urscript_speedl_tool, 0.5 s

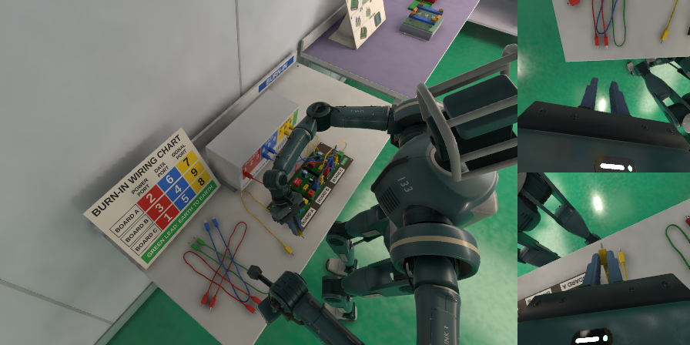R 139 942 413, 39 80 -45, -75 0 -66, 13. L 53 826 153, -5 100 6, 79 1 61, 22. Base. Camera 1055, 1 82 57, 100 -1 0

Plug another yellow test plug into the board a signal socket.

speedl(in_tool([0.091, -0.088, -0.169, -0.03, -0.68, 0.06]), a=5) # right
rq_move(255) # right
speedl(in_tool([0.000, 0.000, 0.000, 0.00, 0.00, 0.00]), a=5) # left
rq_move(203) # left
set_base([0.000, 0.000, 0.000])
